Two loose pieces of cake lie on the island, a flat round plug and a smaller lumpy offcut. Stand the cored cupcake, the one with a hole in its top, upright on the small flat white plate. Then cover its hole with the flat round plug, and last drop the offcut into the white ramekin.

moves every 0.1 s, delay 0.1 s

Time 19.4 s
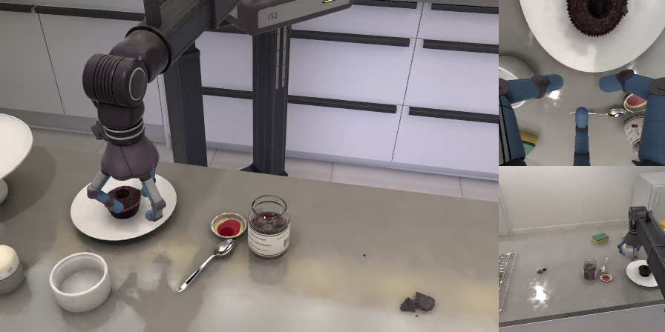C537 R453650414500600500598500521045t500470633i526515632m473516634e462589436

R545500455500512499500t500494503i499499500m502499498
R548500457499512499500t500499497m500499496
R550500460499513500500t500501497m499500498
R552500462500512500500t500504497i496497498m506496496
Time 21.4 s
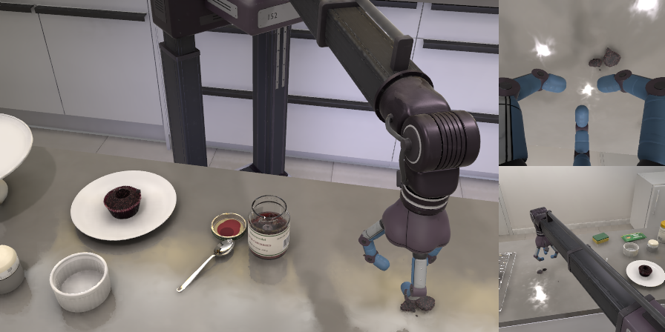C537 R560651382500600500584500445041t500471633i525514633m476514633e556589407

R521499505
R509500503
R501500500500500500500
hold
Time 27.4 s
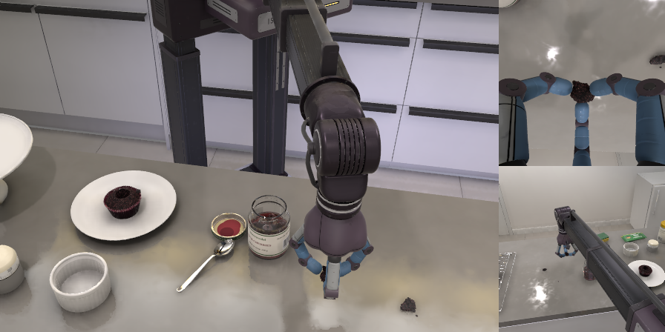C537 R521653383500600500581500441024t500479632i517510632m483510632e518592408

R441500515
R441500518
R442500521
R443500524
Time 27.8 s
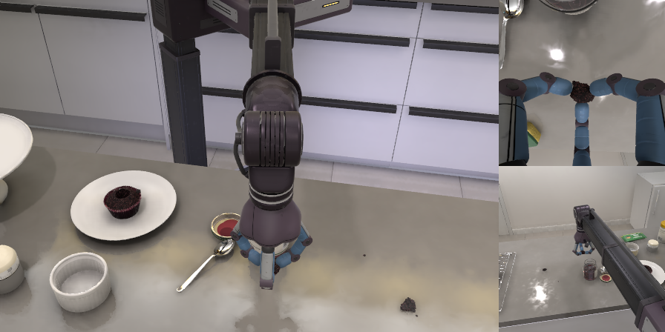C537 R499653388500600500581500441024t500479632i517510632m483510632e498592414

R445500527
R446500530
R448500532
R449500535
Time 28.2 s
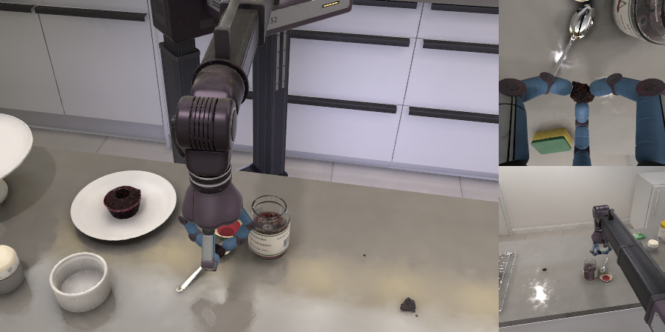C537 R479653398500600500581500441024t500479632i517510632m483510632e480592424

R451500537
R453500540
R455500541
R457500543
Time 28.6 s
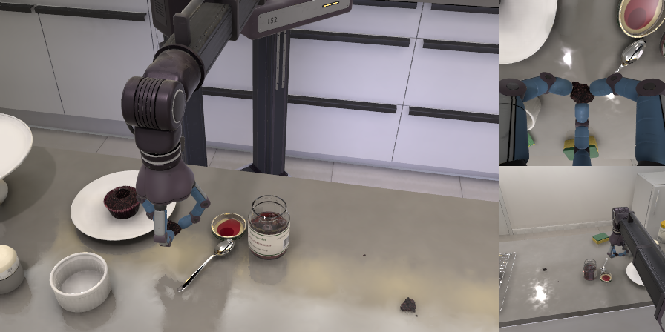C537 R460653411500600500581500441024t500479632i517510632m483510632e465592437

R458500545
R460500547
R462500547
R470500540
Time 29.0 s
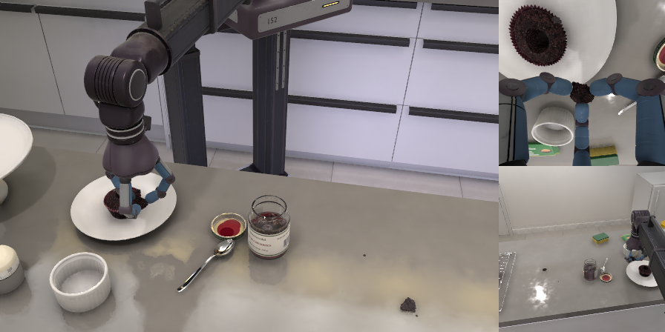C537 R445653428500600500581500441024t500479632i517510632m483510632e452592453

R478500531
R488500517
hold
R499500501
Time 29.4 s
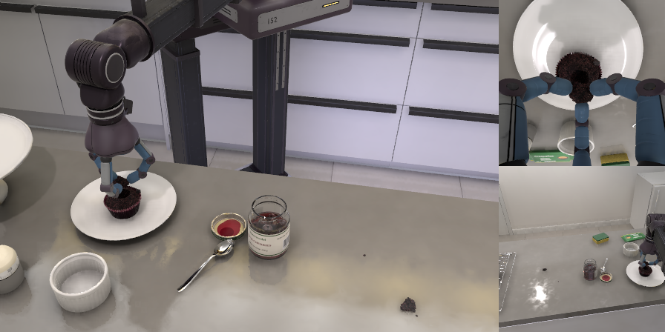C537 R437653438500600500581500441024t500479632i517510632m483510632e447592461

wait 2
R501500500
hold
R501500500
R501500500
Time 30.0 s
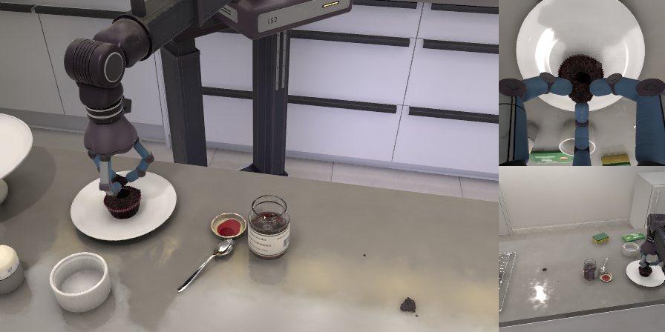C537 R437653438500600500581500441024t500479632i517510632m483510632e447592461

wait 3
R500502500
R500509500e500509500
R500516500e500516500
R500520500e500520500
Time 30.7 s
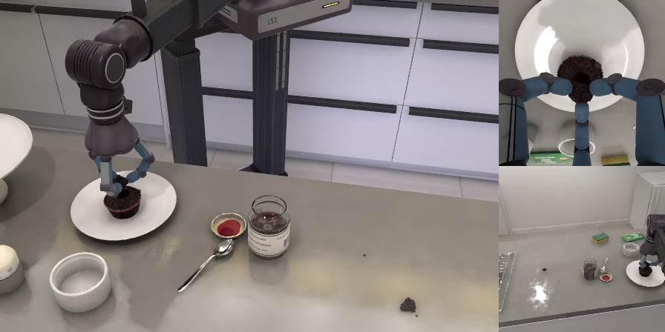C537 R437655438500600500581500441024t500479632i517510632m483510632e447595461

R500516500e500516500
R500509500
hold
hold
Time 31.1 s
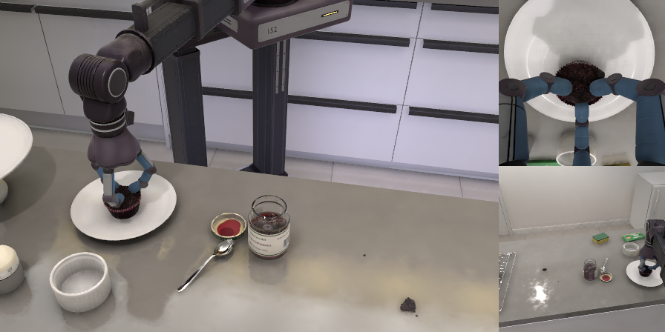C537 R437660438500600500581500441024t500479632i517510632m483510632e447599461

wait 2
Rt500498500i503502500m497502500
Rt500496500i505503500m495503500
Rt500495500i506503500m494503500
Rt500497500
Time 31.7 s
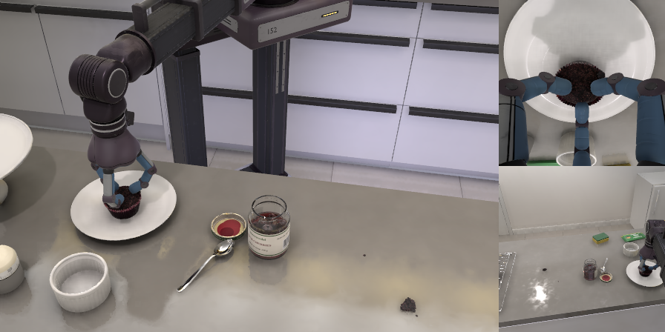C537 R437660438500600500581500441030t500476632i520511632m480511632e447599461

hold
hold
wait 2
R500498500
R500493500e500493500
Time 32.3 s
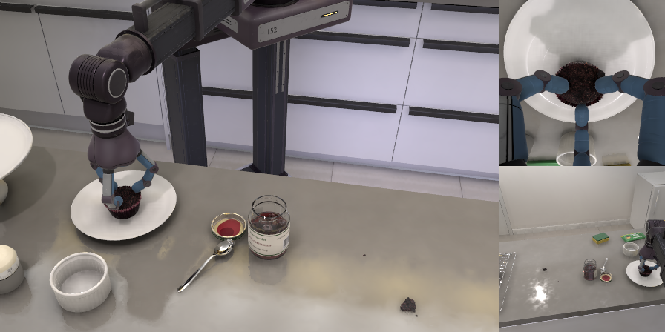C537 R437660438500600500581500441036t500474632i523513632m477513632e447599461

R500485500e500485500
R500478500e500479500
R500475500e500475500
R500479500e500479500
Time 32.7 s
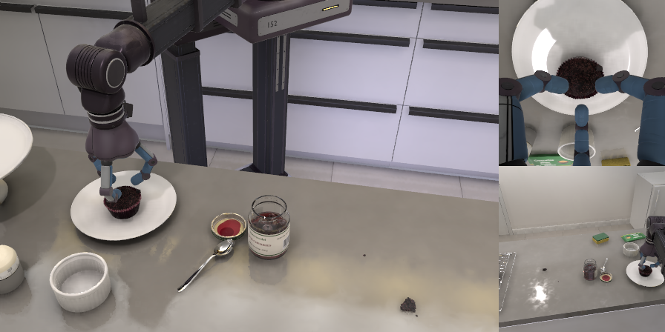C537 R437653438500600500581500441036t500474632i523513632m477513632e447592461

R500488500e500488500
hold
hold
hold
hold
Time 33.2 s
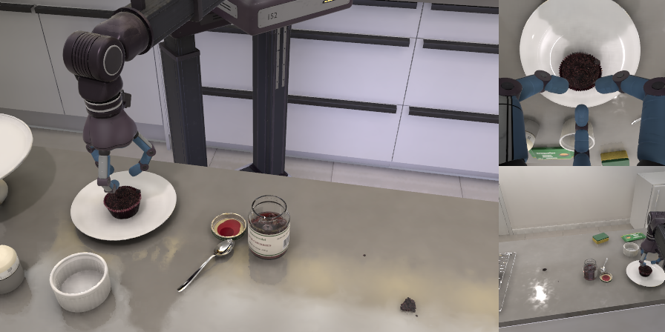C537 R437650438500600500581500441036t500474632i523513632m477513632e447589461

R510500488t500503500i498499500m502499500
R520500476500501500500i498499499m502499499
R531500462500502500500t500507497i492496496m508496496
R537500457500504500500t500499500i499500500m501500500
R542500454500504500500t500503498i495497498m505497498
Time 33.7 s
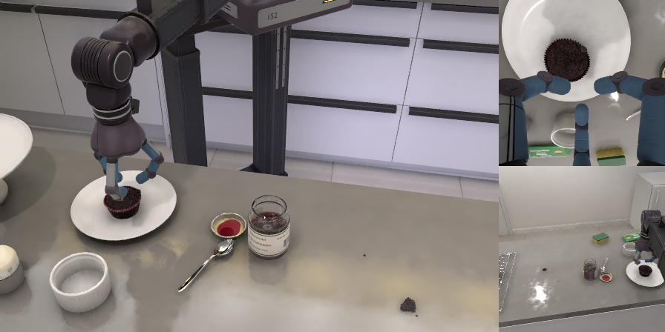C537 R445650429500600500580500440027t500479631i519511630m481511630e455589450

R544500454500504500500t500498502i501501503m498501503
R546500455500503500500t500502499i497498499m503498499
R547500457499503500500t500499502i502501502m498501502
R548500459499503499500t500499501
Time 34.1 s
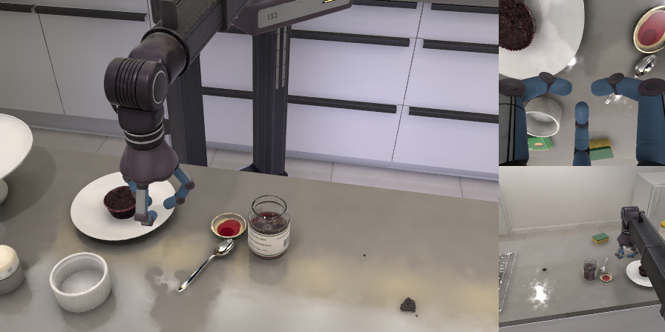C537 R462650412500600501577501436025t500479631i517510631m482510631e470589434

R549500461499503499500
R551500462500503500500
R553500464500503500500
R555500467500504500500
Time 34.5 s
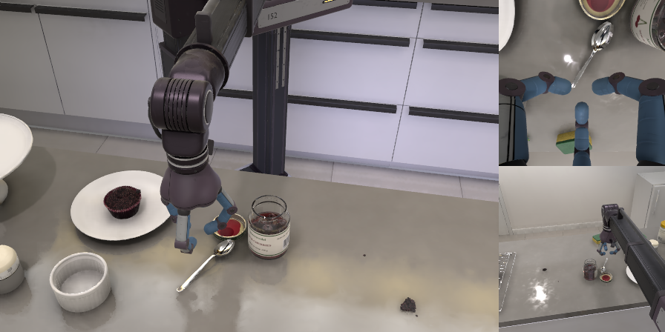C537 R480650398500600500574500433029t500477633i519511633m481511632e486589421

R556500470
R557500474500503500500
R558500476500503500500
R559500480500504499500
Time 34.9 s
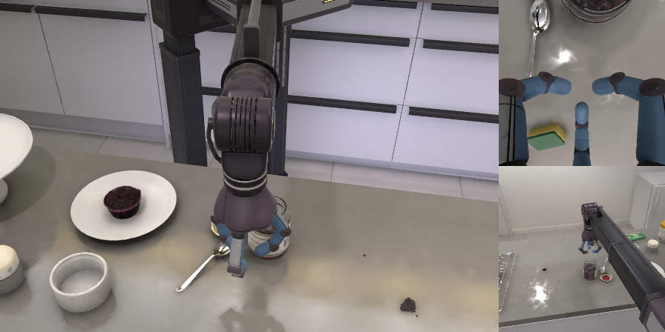C537 R501650388499600500571501430029t500477633i519511633m481511632e505589412

R561500482500504499500
R562500486500503499500
R563500489499503500500
R563500493499503500500
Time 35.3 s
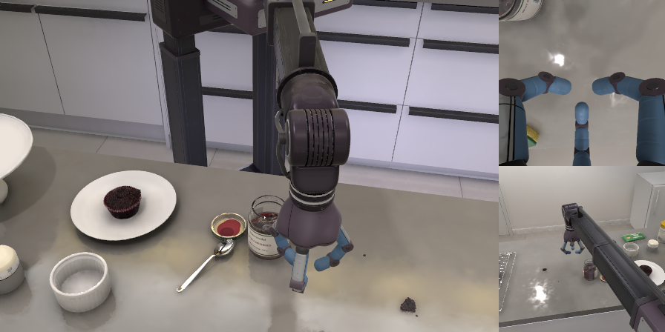C537 R524650382500600500568500427029t500477633i519511633m481511632e525589406

R563500496500504500500
R563500499
R561500502500503500500
R552500503500503500500
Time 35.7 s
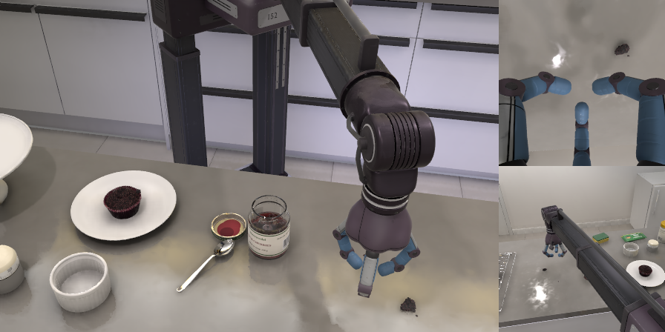C537 R547650381500600500565500424029t500477633i519511633m481511632e546589406

R539500504
R522500502500501499500
hold
hold
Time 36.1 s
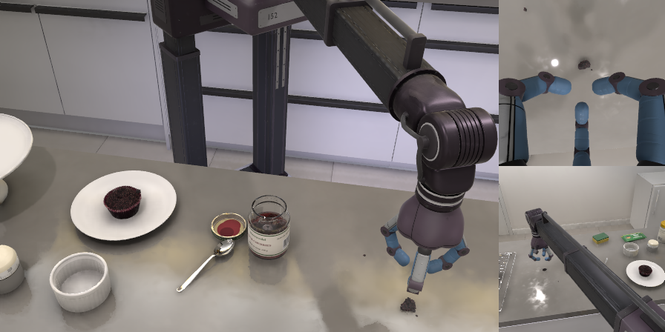C537 R561650382500600500563500422029t500477633i519511633m481511632e555589407

hold
hold
R500504500e500504500
R500512500e500512500
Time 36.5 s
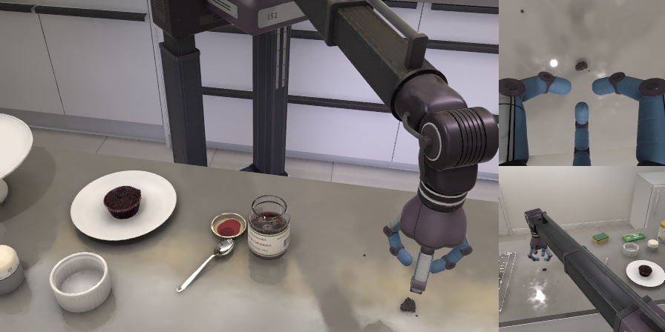C537 R561651382500600500563500422029t500477633i519511633m481511632e555589407

R500522500e500520500
R500530500e500525500
R500533500e500527500
R500533500e500526500
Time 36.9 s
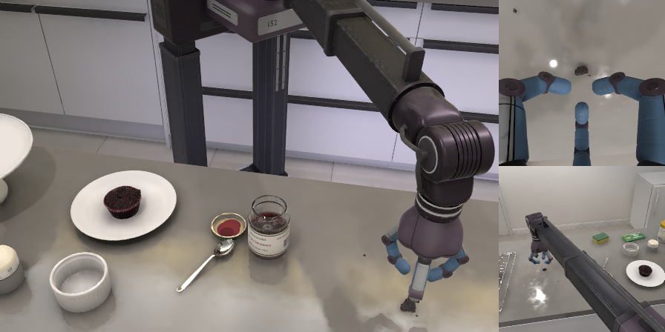C537 R561658382500600500563500422029t500477633i519511633m481511632e555598407

R500533500e500526500
R500532500e500526500
R500527500e500526500
R500519500e500519500
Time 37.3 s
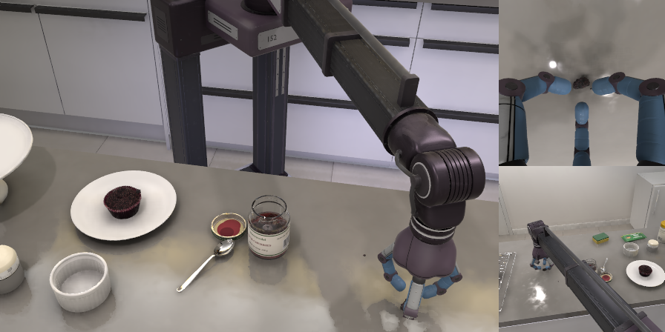C537 R561668382500600500563500422029t500477633i519511633m481511632e555608407

hold
hold
hold
hold
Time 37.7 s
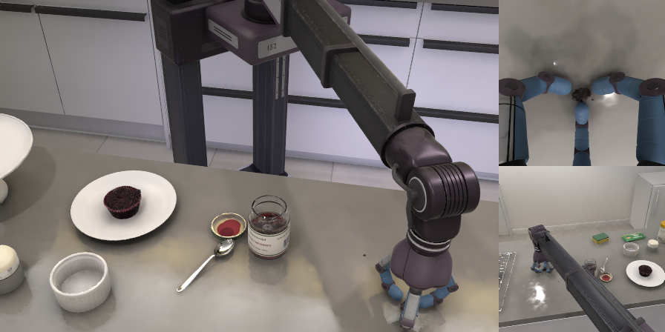C537 R561672382500600500563500422029t500477633i519511633m481511632e555610407

Rt500501500
Rt500506500i496498500m504498500
hold
Ri496498500m504498500
Rt500504500i496497500m504497500
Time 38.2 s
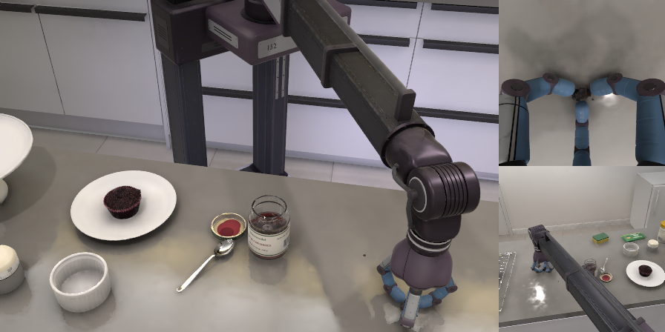C537 R561671382500600500563500422020t500483633i516509633m484510633e555610407

Rt500503500i496497500m504497500
Rt500499500i499499500m501499500
Rt500500499i499500499m501500499
Ri499500499m501500499
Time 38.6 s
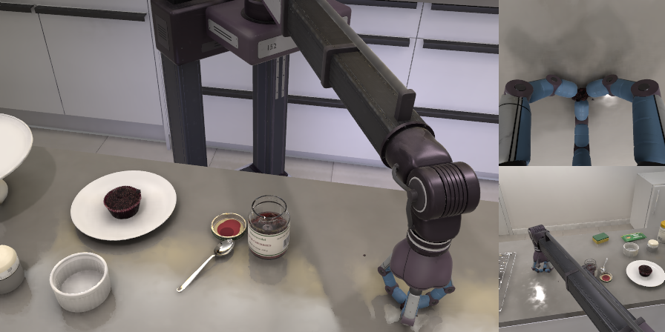C537 R561672382500600500563500422015t500484633i514507633m486508633e555610407

hold
Rt500501500
hold
hold
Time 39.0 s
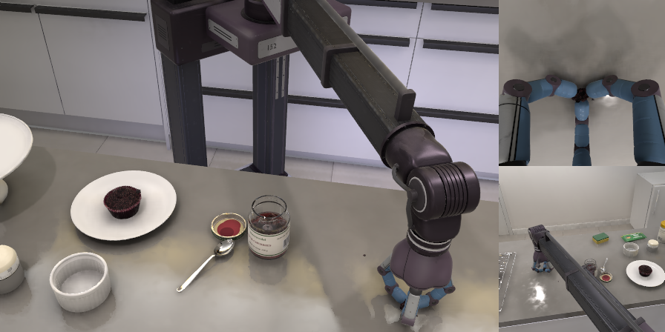C537 R561672382500600500563500422014t500485632i513507632m487507632e555610407

hold
R500499500
R500494500e500494500
R500486500e500486500
R500477500e500479500
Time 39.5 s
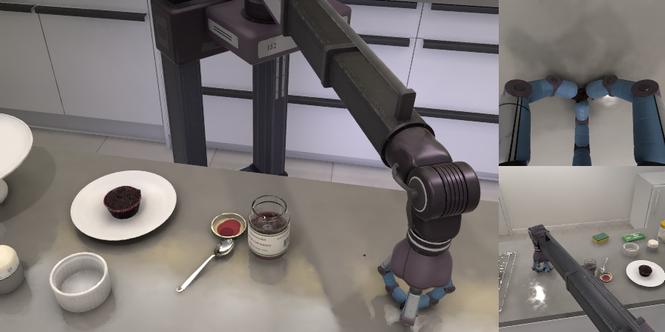C537 R561670382500600500563500422013t500485632i513507632m487507632e555608407

R500470500e500475500
R500467500e500473500
R500467500e500474500
R500469500e500474500
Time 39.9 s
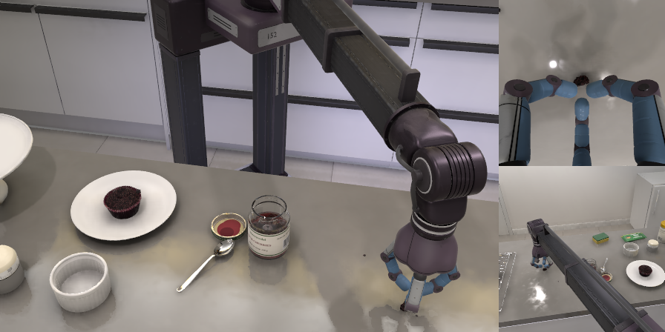C537 R561661382500600500563500422013t500485632i513507632m487507632e555598407

R500475500e500475500
hold
hold
hold
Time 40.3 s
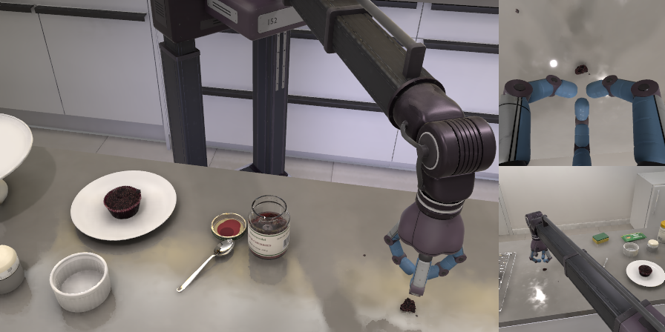C537 R561653382500600500563500422013t500485632i513507632m487507632e555592407

hold
hold
R499500501
Rt500498500i501501500m499501500
Rt500496501i504502501m496502501
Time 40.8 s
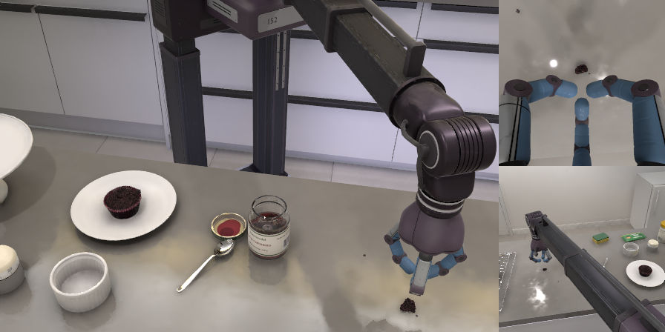C537 R560654383500600500563500422013t500485632i513507632m487507632e555592407

Rt500494501i506503501m494503501
hold
Rt500497500i503502500
hold
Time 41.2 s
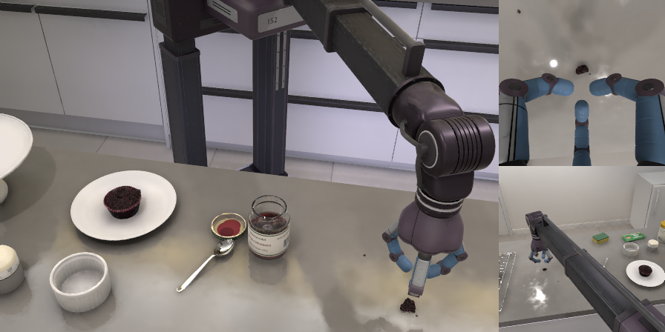C537 R560654383500600500563500422025t500480633i518510633m482510633e555592407

hold
R500504500e500504500
R500512500e500512500
R500522500e500520500
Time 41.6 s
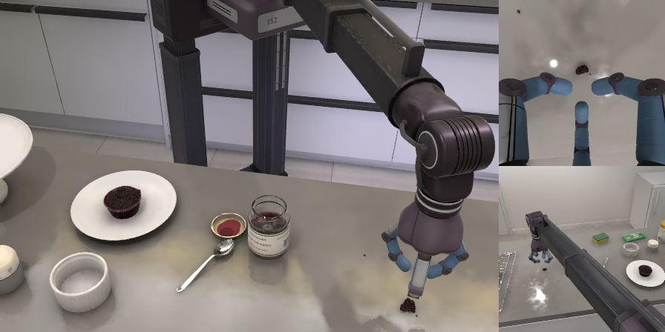C537 R560655383500600500563500422026t500479633i518511633m481511633e555593407

R500530500e500525500
R500533500e500527500
R500533500e500526500
R500531500e500526500
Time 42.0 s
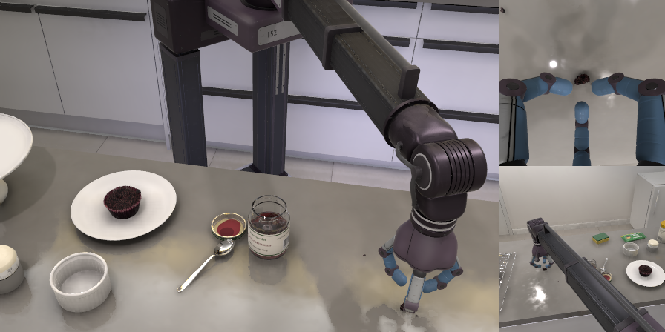C537 R560665383500600500563500422026t500479633i518511633m481511633e555603407

R500525500e500525500
R500516500e500516500
hold
hold
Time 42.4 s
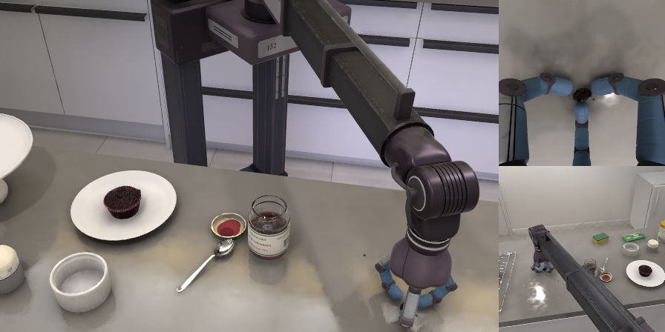C537 R560672383500600500563500422026t500479633i518511633m481511633e555610407

hold
hold
Rt500503500i498499500m502499500
Rt500506500i496497500m505497500
hold
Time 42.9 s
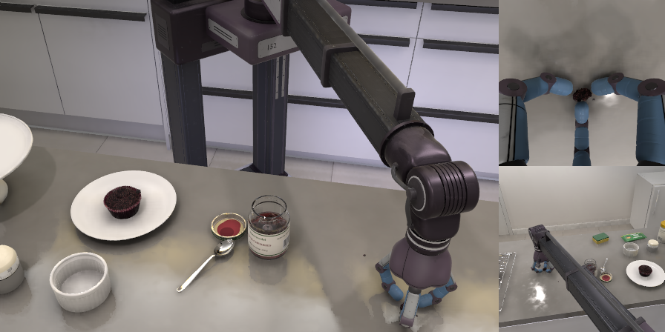C537 R560671383500600500563500422023t500481633i517510633m483510633e555610407

Rt500505500i496497500m505497500
Rt500499500i499500500m501500500
Rt500500499i499500499m501500499
Ri499500499m501499499
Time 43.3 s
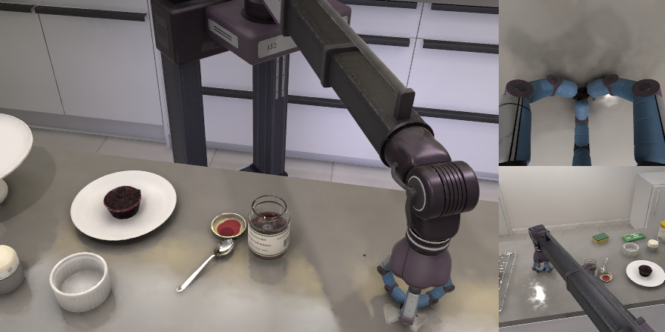C537 R560671383500600500563500422016t500484632i514508633m487508633e555610407

hold
Rt500501501i499499501
Rt500500501i499500500
hold
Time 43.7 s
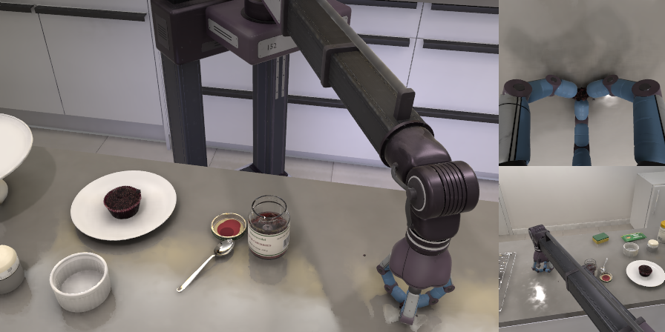C537 R560671383500600500563500422014t500485633i513508633m487507632e555610407

Rm501500500
hold
Rt500501500i500499500
hold
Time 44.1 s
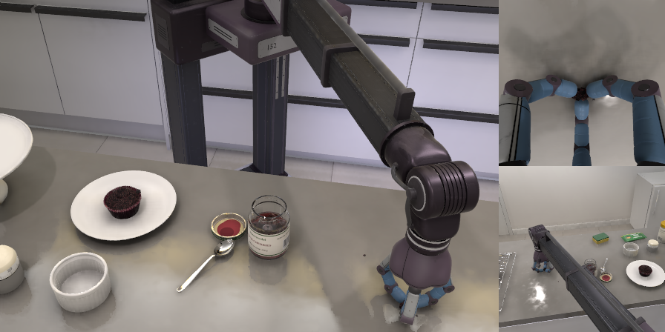C537 R560671383500600500563500422013t500485633i513508632m488507632e555610407

hold
Ri499500500
hold
hold
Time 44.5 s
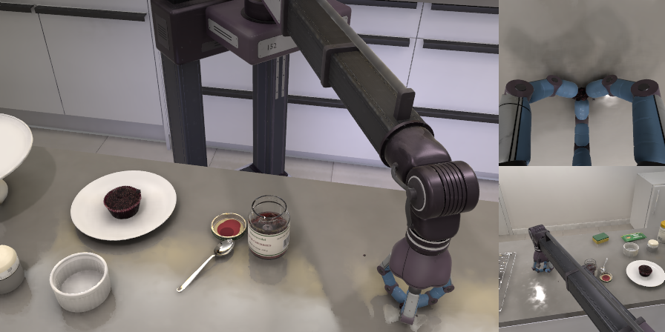C537 R560671383500600500563500422012t500486633i512507632m488507632e555610407

hold
R500498500
R500492500e500492500
R500484500e500484500
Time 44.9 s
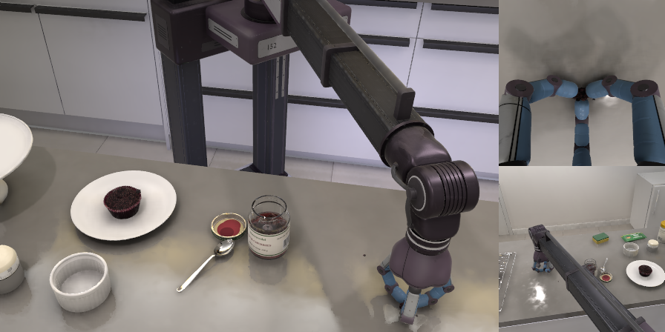C537 R560670383500600500563500422012t500486633i512507632m488507632e555609407

R500475500e500478500
R500469500e500474500
R500467500e500473500
R500468500e500474500
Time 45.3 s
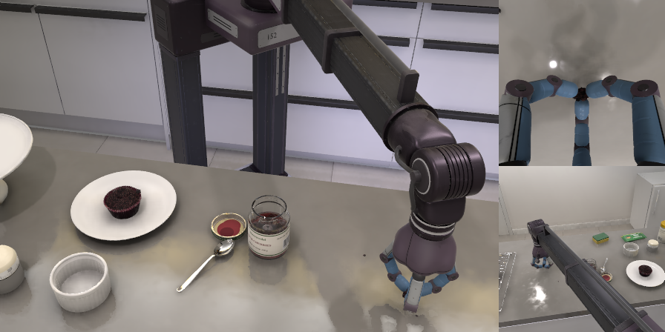C537 R560661383500600500563500422012t500486633i512507632m488507632e555600407

R500471500e500474500
R500478500e500478500
hold
hold
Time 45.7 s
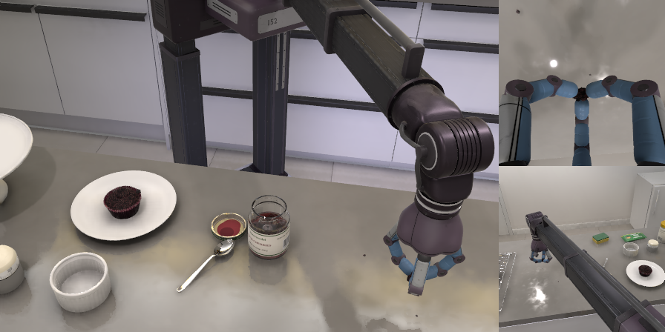C537 R560653383500600500563500422012t500486633i512507632m488507632e555592407

hold
hold
hold
R485500501
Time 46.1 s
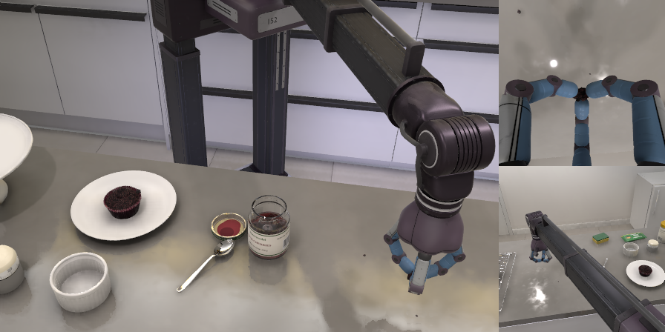C537 R560653383500600500563500422012t500486633i512507632m488507632e555592407

R469500502
R451500503
R443500504
R438500505
